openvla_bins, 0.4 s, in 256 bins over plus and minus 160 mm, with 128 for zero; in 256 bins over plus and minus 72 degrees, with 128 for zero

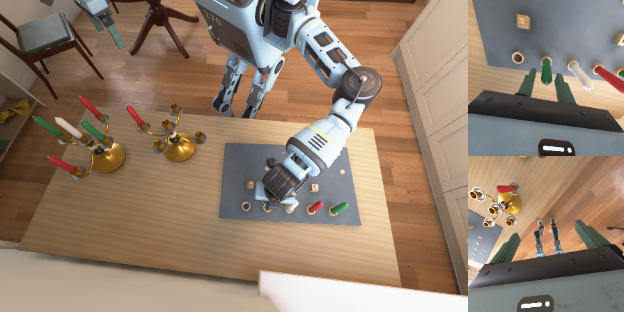R -381 -370 660, 3 42 91, -72 -62 31, 110. L 121 150 717, 3 41 91, 99 11 -8, 38. Base. Camera 837, -3 -42 -91

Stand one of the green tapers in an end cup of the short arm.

128 128 128 128 128 128 255 128 138 150 128 128 128 89 128 128 128
